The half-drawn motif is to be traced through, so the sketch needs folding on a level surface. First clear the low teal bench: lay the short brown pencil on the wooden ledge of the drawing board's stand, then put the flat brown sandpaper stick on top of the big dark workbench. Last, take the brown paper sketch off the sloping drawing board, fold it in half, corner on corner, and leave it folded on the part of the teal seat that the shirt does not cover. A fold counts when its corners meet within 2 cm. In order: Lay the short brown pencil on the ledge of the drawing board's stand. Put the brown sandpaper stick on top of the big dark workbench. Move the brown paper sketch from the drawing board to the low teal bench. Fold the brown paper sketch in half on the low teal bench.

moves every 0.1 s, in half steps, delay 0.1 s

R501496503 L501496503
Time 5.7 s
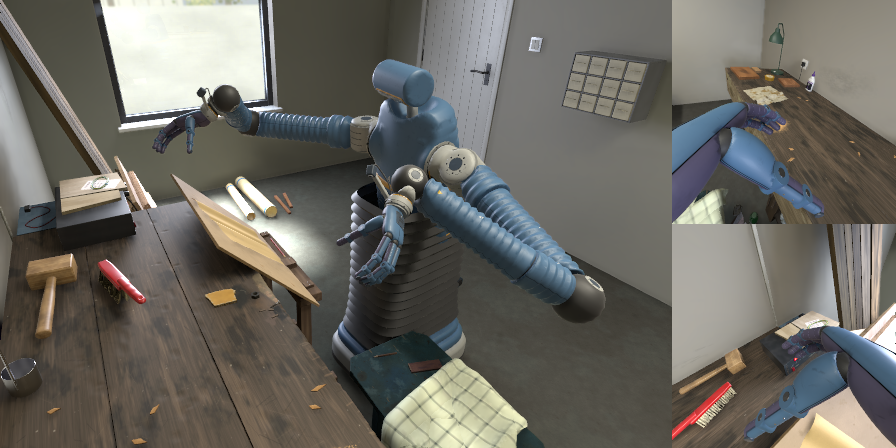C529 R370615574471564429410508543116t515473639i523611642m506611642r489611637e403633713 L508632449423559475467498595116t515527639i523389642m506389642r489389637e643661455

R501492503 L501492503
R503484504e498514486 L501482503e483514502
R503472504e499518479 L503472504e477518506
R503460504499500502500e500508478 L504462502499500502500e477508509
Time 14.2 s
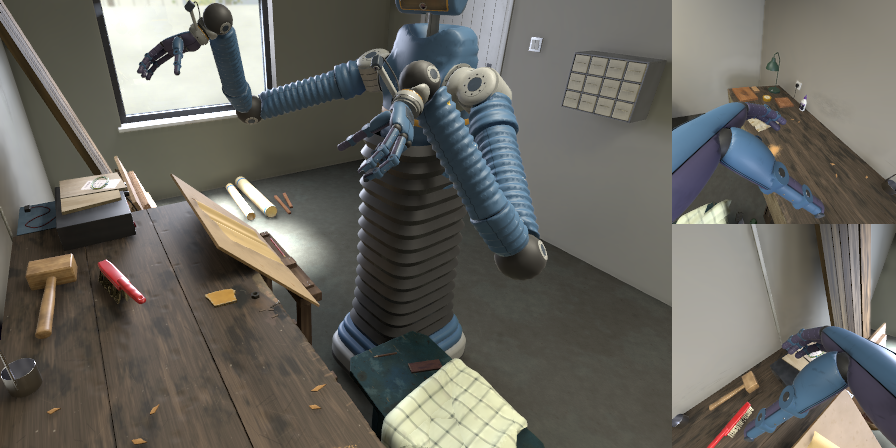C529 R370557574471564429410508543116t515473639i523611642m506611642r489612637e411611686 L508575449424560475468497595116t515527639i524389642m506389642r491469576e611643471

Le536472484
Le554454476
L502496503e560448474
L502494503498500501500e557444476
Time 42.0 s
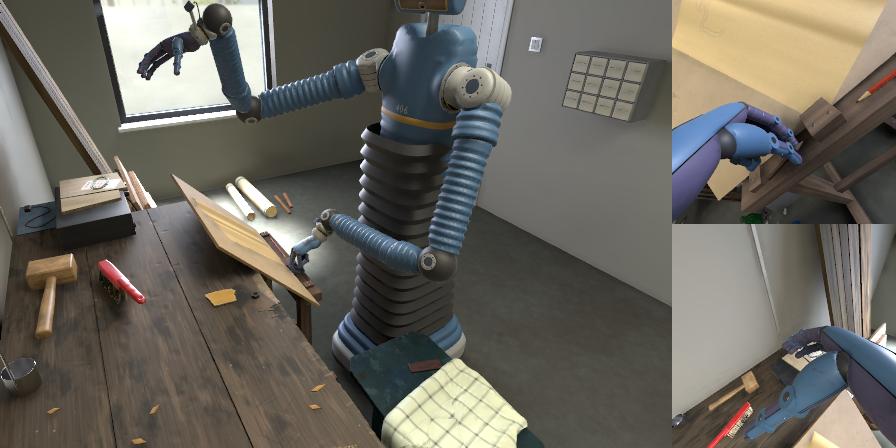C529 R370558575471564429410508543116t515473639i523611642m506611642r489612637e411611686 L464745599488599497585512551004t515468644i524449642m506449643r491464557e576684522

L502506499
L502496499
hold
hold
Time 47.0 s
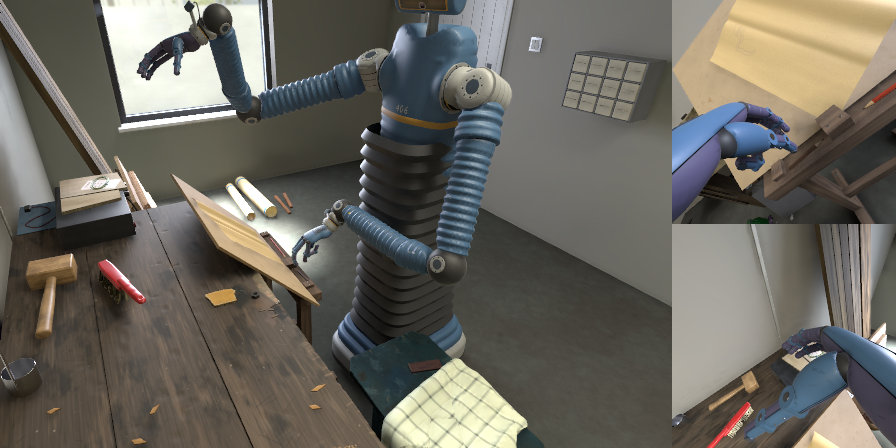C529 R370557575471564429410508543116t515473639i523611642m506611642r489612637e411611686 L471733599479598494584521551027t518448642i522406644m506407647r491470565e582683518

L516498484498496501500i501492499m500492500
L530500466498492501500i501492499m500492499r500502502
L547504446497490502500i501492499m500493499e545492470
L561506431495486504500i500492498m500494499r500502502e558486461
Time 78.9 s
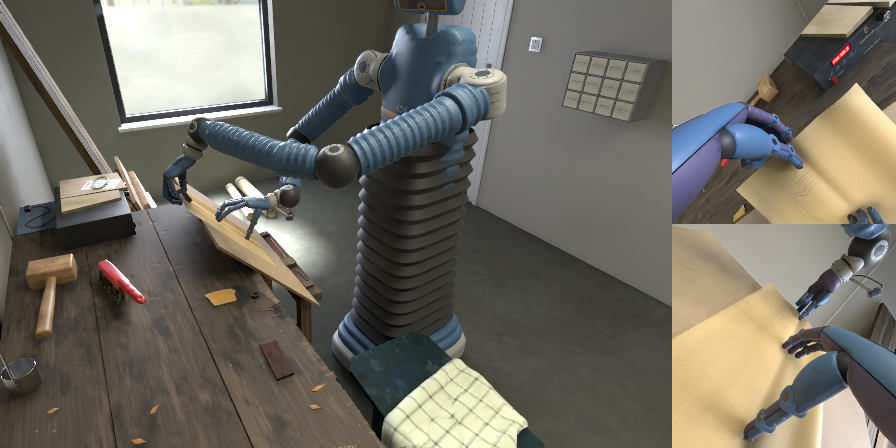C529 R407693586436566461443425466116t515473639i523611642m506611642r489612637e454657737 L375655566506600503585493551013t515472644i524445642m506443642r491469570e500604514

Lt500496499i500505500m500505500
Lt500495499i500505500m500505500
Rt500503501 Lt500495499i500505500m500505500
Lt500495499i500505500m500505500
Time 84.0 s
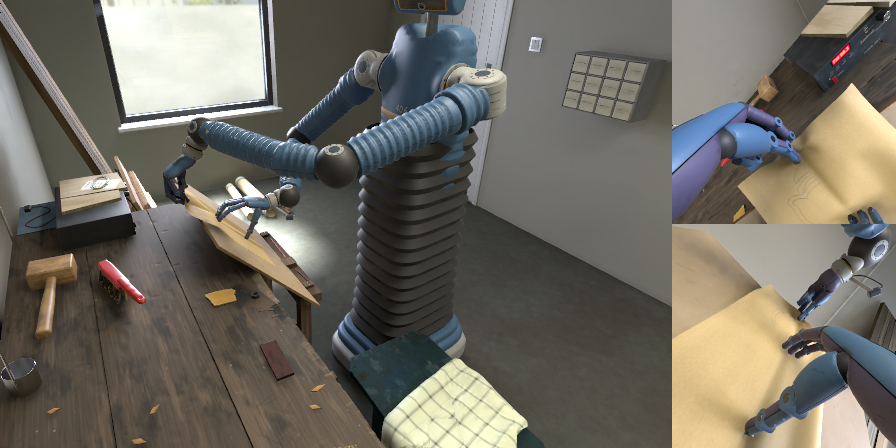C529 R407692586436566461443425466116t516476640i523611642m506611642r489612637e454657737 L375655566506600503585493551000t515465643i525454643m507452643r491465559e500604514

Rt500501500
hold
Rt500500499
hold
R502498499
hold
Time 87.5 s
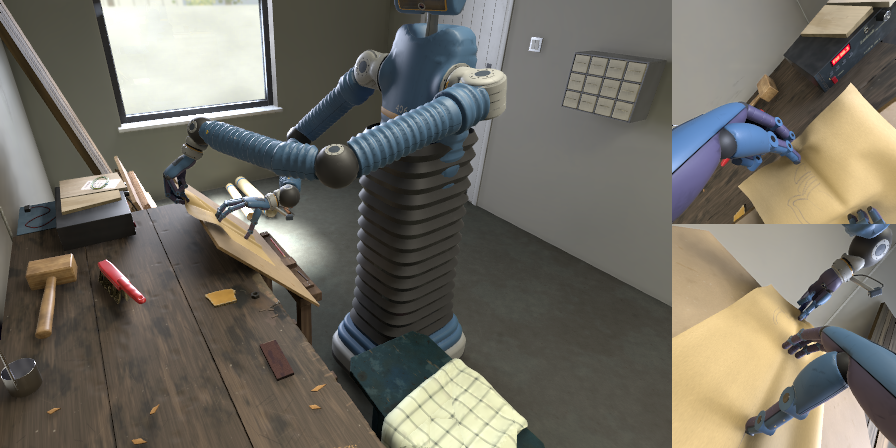C529 R407693586436567461443425466116t516478640i523611642m506611642r489612637e454657737 L375655566506600503585493551000t515465643i525454643m507452643r491465559e500604514

R502498499m500501501
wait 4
Rt500501500
R500496500t499500500
Rm500500499
hold
Rt500501500
R502498499
Rm500500501
Rt500501501
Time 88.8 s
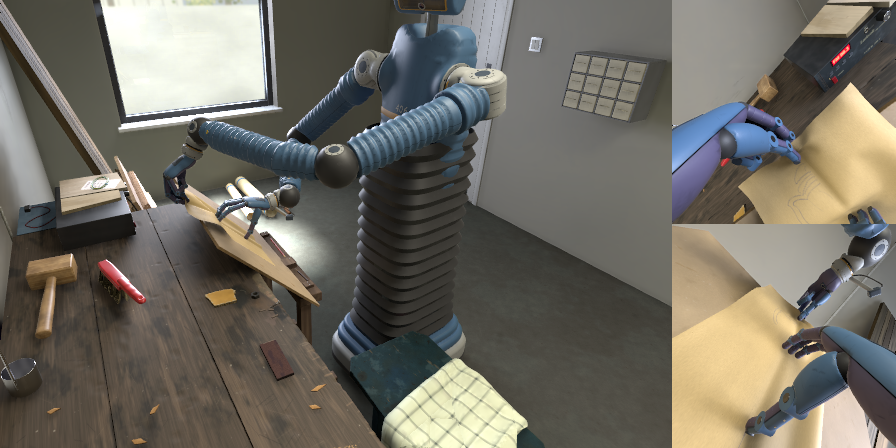C529 R407693586436566461443425466116t516478639i523611642m506611642r489612637e455657737 L375655566506600503585493552000t515465643i525454643m507452643r491465559e500604514

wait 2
Rt500502501
Rt500501500
Rt500500499
R502498499t500499499
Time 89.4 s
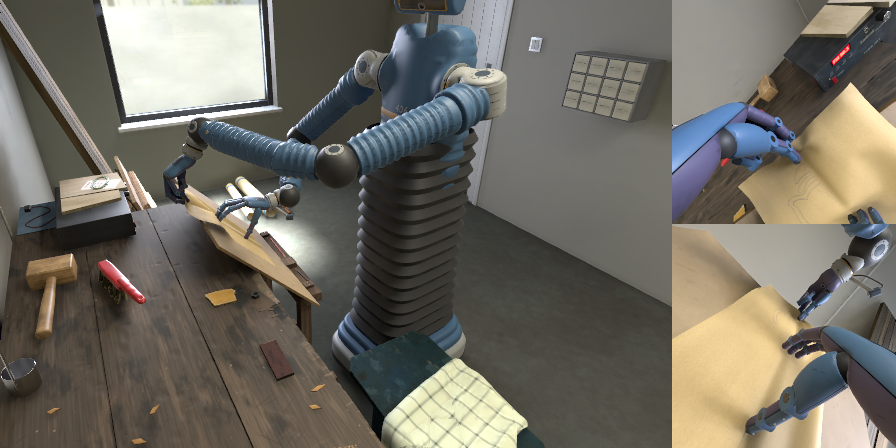C529 R407692586436567461443425466116t516478640i523611642m506611642r489612637e454657737 L375655566506600503585493551000t515465643i525454643m507452643r491465559e500604514

hold
Rt500499500
hold
Rt500500501m500501499
Rt500501500
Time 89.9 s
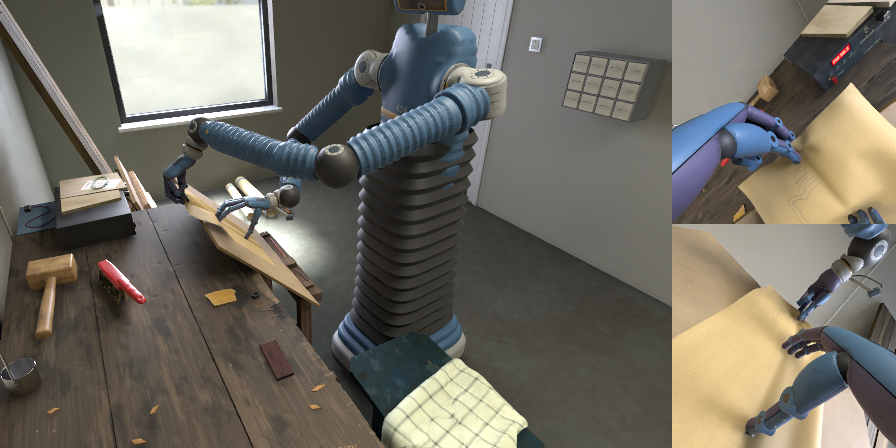C529 R407692586436566461443425466116t516477640i523611642m506610642r489612637e455657737 L375655566506600503585493552000t515465643i525454643m507452643r491465559e500604514

hold
hold
R515480507
R532464517t500501501m500499501e497484520
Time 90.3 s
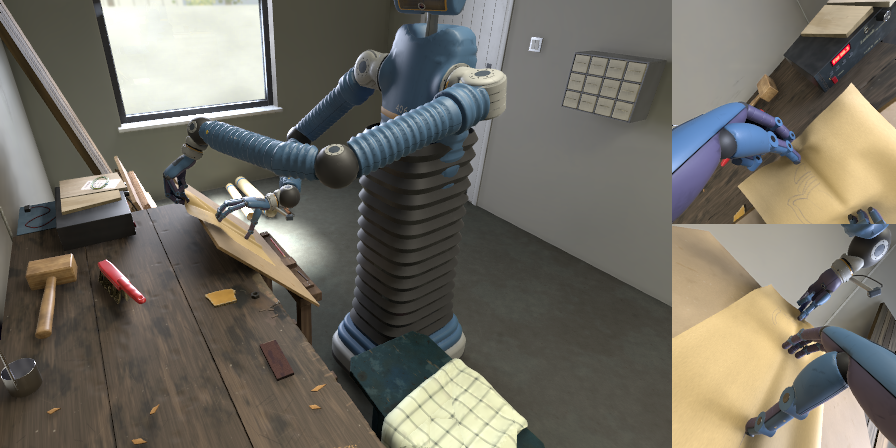C529 R408692587436566461443425466116t516477639i523611642m506612642r489612637e455657737 L375655566506600503585493552000t515465643i525454643m507452643r491465559e500604514

R547454528t500498500e497476530
R559454534502496499500t500496499
R572470542505490496500t500496499
R576486544504484495500
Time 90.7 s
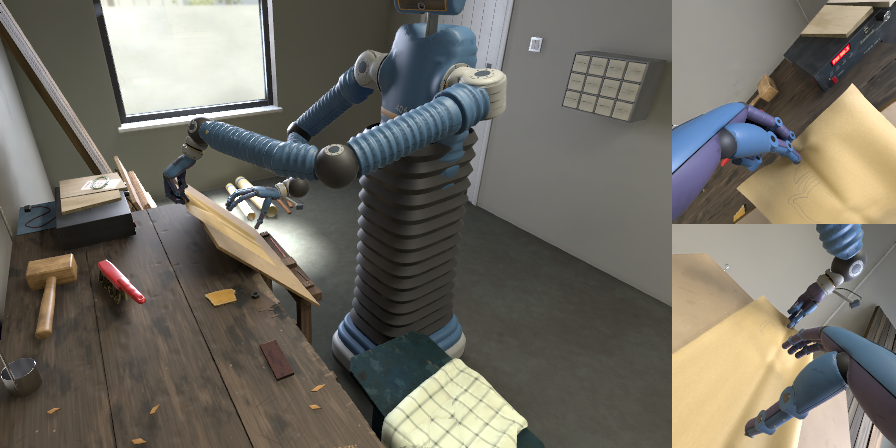C529 R418684593437567461443426464116t515475639i523611642m506611642r489612637e455652743 L375655566506600503585493551000t515465643i525454643m507452643r491465559e500604514

R551496530502488496500e501466539 Le498532518
Re495482514 Le502562530
L503500500e504574539
Le504572544
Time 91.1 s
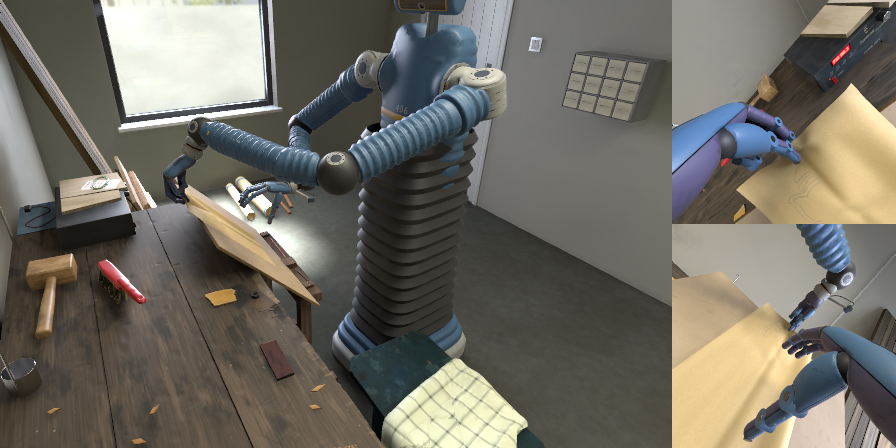C529 R426684598441569458444428459116t515473639i523611642m506611642r489612637e455646751 L375655566507600503585493552000t515465643i525454643m507452643r491465559e501610516

Le503570549
Le503566552
Le503560555
Le500556559
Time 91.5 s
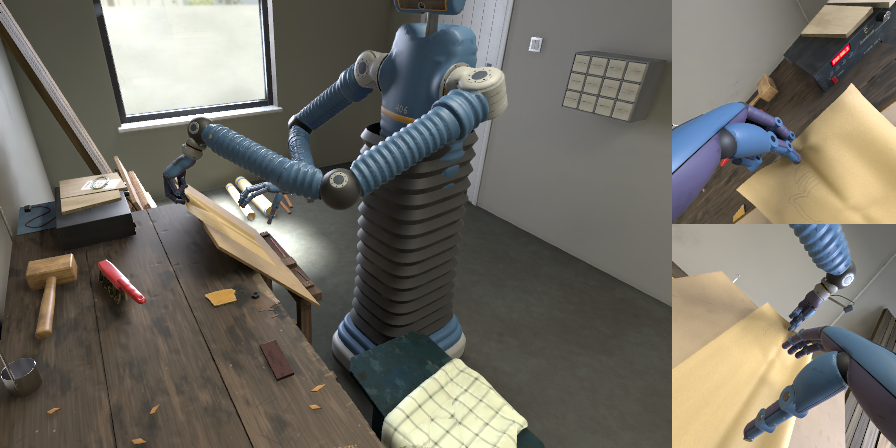C529 R426684598441569458444428459116t515473639i523611642m506611642r489612637e455646751 L375655567506600503585493551000t515465643i525454643m507452643r491465559e503625525

Le501554563
Le501550566
Le499544567
Le499540570
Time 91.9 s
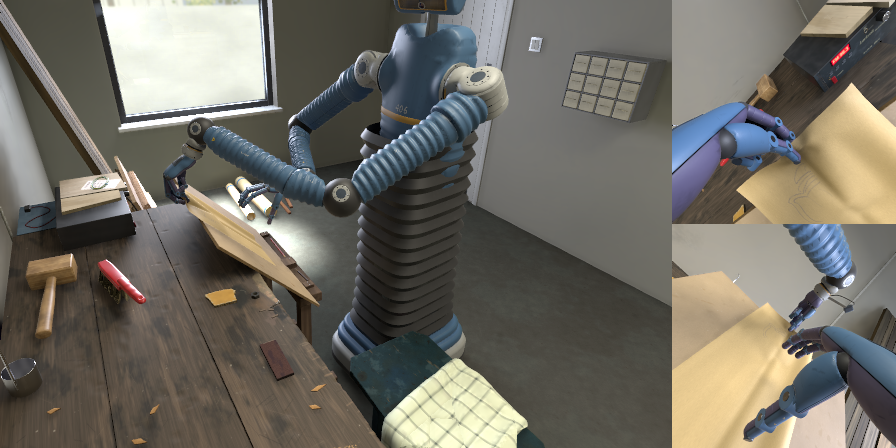C529 R426684598441569458444428459116t515473639i523611642m506611642r489612637e455646751 L375655566506600503585493551000t515465643i525454643m507452643r491465559e504637537

Le499536574
R507496503501498502500 L506496501e500532572
R537508520505488496500 L520486503498500504500e508524529
R569522541507478493500 L540476508495500506500e519516474
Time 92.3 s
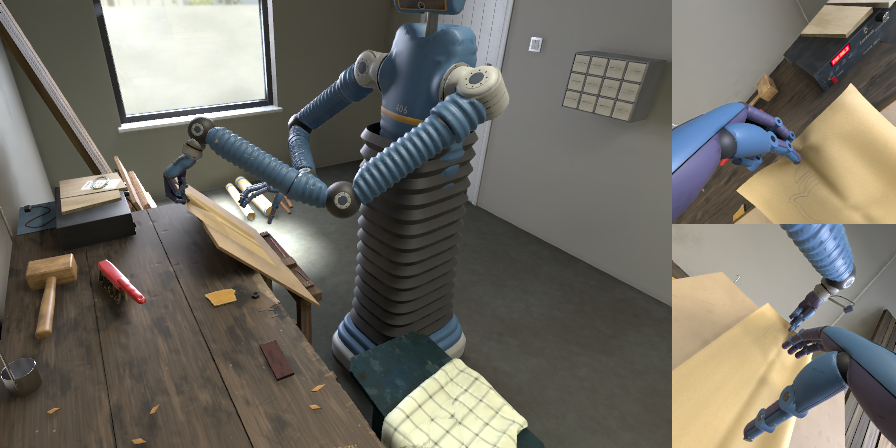C529 R427684598442569457445428458116t515473639i523611642m506611642r489612637e455646751 L375655567506600503585493551000t515465643i525454643m507452643r491465559e505645551

R586526551509472491500 L567460511493500510500e531522458
R589528552510470493500 L587452514492500513500
R590536546511470492500 L596446517492500513500
R587546539511468492500 L598446520492500513500
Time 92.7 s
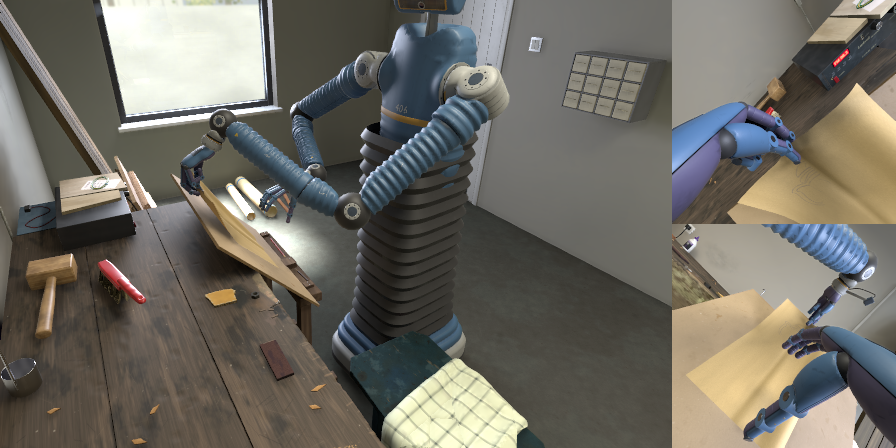C529 R446691609455575452451434443116t515473639i523611642m506611642r489612637e457635763 L389647569497600498586503552000t515465643i525454643m507452643r491465559e512652544

R580552529511466492500 L599448518492500513500
R576556520513464493500e497476512 L601450511492502513500
R572564507514464495500 L604454501493504510500
R564568500515464497500 L607462492493506510500
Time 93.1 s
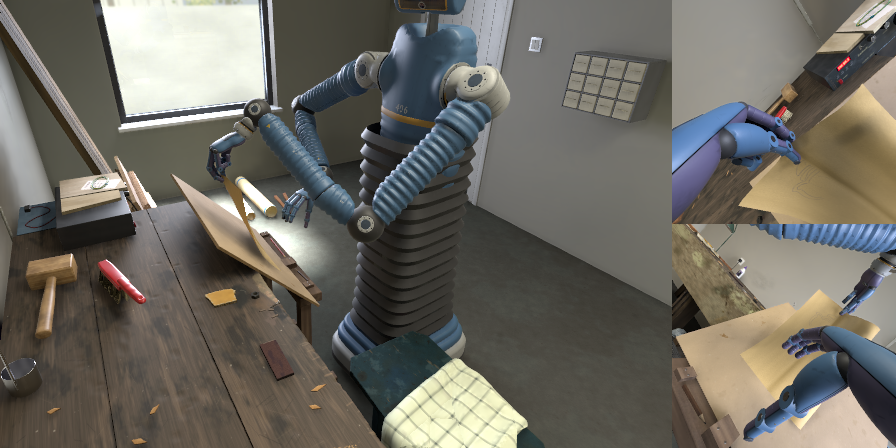C529 R464703614471582450465442426116t515473639i523611642m506611642r489612637e458628769 L410636572487599492585515550000t515465643i525454643m507452643r491465559e522661539

R560572491515464497500 L608470479494510509500e558528451
R556574485515464497500 L607478467496512508500e568526444
R552578477513466498500 L603488455497514507500e578528441
R547578473514466499500 L597496447497516507500e588526441
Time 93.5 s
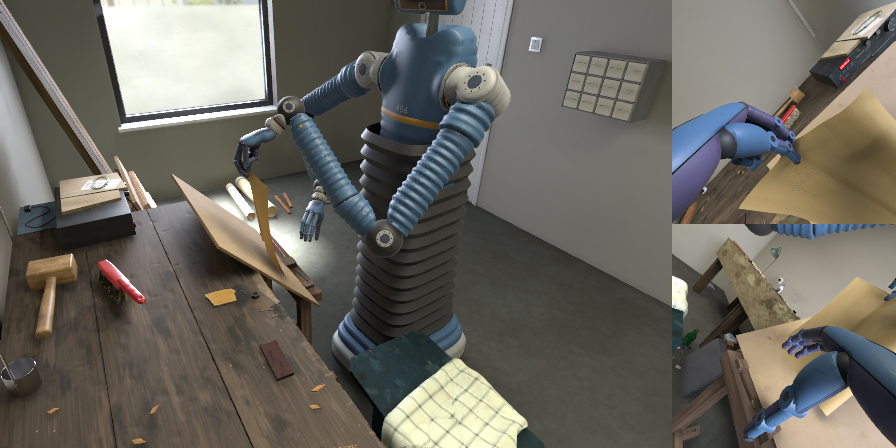C529 R477720612486587453485451414116t515473639i523611642m506611642r489612637e457633765 L431631566479597489587524543000t515465643i525454643m507452643r491465559e535667529

R547582469514464499500 L593506438498518504500e599526439
R544582466514464499500 L590510433500518503500e605520437
R543584464513464501500 L587512430501520502500
R541584465513464501500 L585514429501520502500
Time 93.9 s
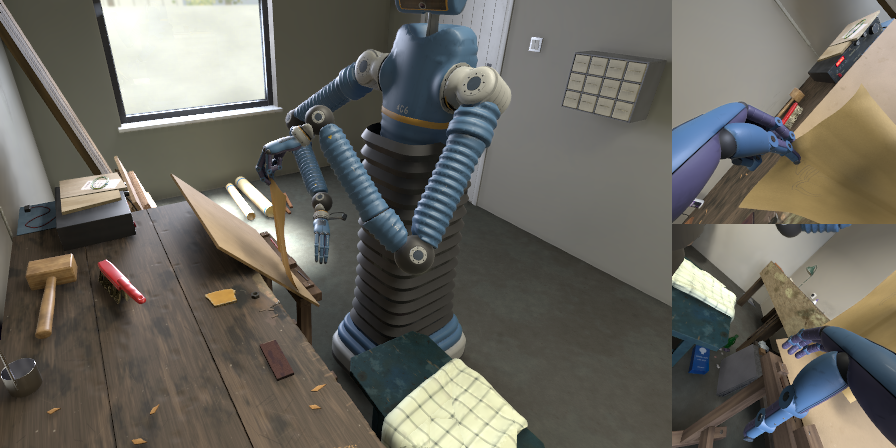C529 R487738606497592460508460409116t515473639i523611642m506611642r489612637e452641753 L450633553474596491591528531000t515465643i525455643m507452643r491465559e557672516

R543584467514464499500 L582516426498520501500
R544582466514466499500 L578518424498520501500
R545584463514466499500 L576518421500520503500
R544584466516464501500 L576518421500520503500
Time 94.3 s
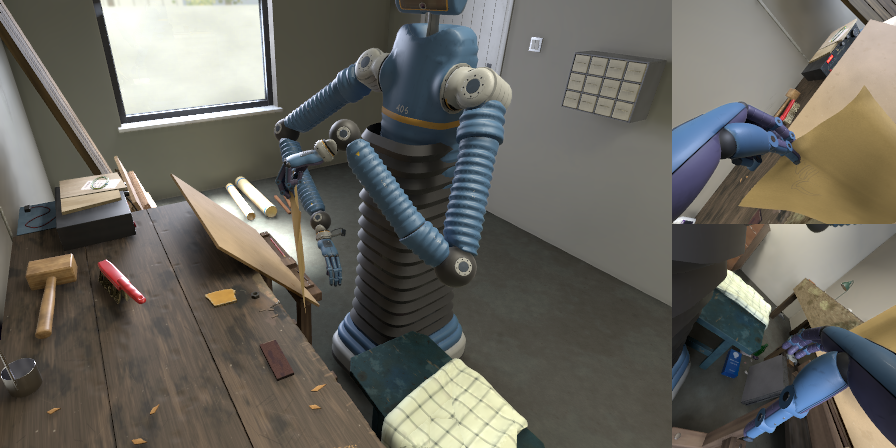C529 R497757599506595469532469411116t515473639i523611642m506611642r489612637e441647731 L467637538471596495594529517000t514465643i525455642m507452643r491465559e583674503

R540580466516466501500 L577518422500520503500
R537574469513468501500 L578518424501518504500
R531556475510476500500 L582520429502520503500
R523536484507484500500 L586522435501520502500
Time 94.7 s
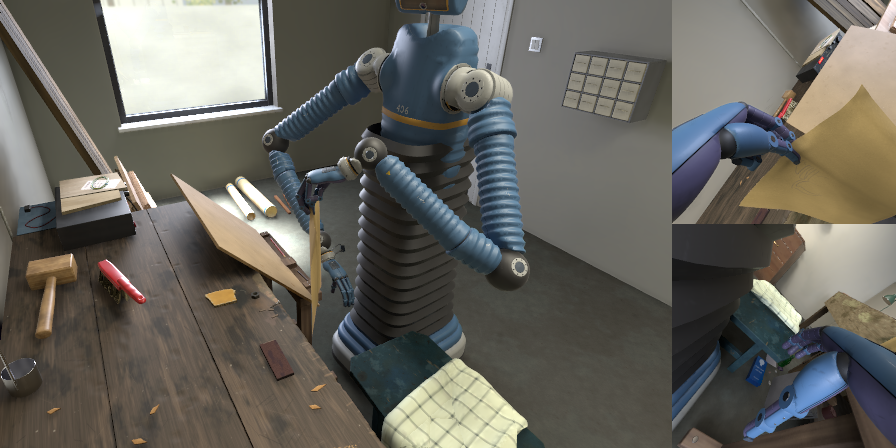C529 R505775593511597480553477419116t515473639i523611642m506611642r489612637e432649700 L483641521468595499595532503000t514465643i525455642m507452643r491465559e615668493

R513518493504492499500 L591522442501522504500
L593526451501522504500
L590526457501522504500e650412493
L586528465502522506500e636408501
